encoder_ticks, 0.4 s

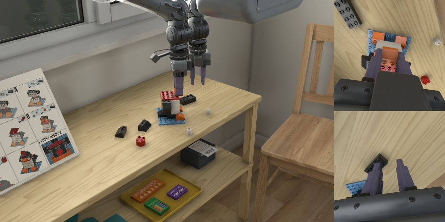R joints 79 35 -124 111 -55 -21 26, 339 -180 82, 0 0 -100, -71 -71 0, 30. L joints 78 0 -117 101 -67 -17 59, 299 -26 109, 1 1 -100, -76 65 0, 30. Torso joints 497. Base. Camera -604 937 719, 63 -62 -47, -72 -70 -3
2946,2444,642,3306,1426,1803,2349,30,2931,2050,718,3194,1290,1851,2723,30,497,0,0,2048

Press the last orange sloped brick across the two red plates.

2947,2445,643,3307,1426,1804,2350,30,2931,2050,718,3195,1290,1850,2724,45,497,0,0,2048
